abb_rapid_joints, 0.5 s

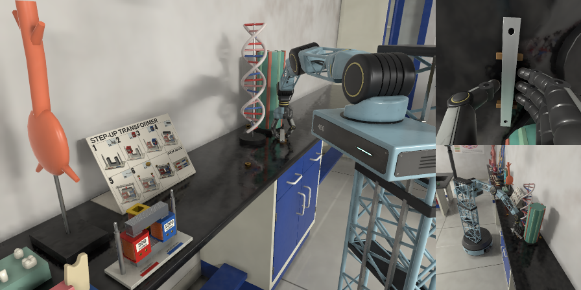R joints 93 83 -15 38 17 60 -82, -61 -912 26, 0 0 -100, 93 -37 0, 33, tips 0 -30 176, 30 27 178, 0 26 178, -30 27 178. Torso joints 738. Base. Camera 631 738 594, -17 -93 -34, -98 18 -2
MoveAbsJ [92.8,83.0,-15.1,38.3,17.2,59.9,-81.8], vmax, fine, tool0;
g_MoveTo 32.6;
Set_thumb [0.0,-29.7,175.9];
Set_index [30.3,26.9,178.3];
Set_middle [0.0,26.2,178.5];
Set_ring [-30.3,27.1,178.2];
Set_torso [737.5];
Set_base [0.0,0.0,0.0];

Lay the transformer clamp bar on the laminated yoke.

g_MoveTo 6.0;
Set_thumb [0.0,-6.7,169.0];
Set_index [30.3,12.5,174.9];
Set_middle [0.0,10.3,174.3];
Set_ring [-30.3,11.5,174.8];
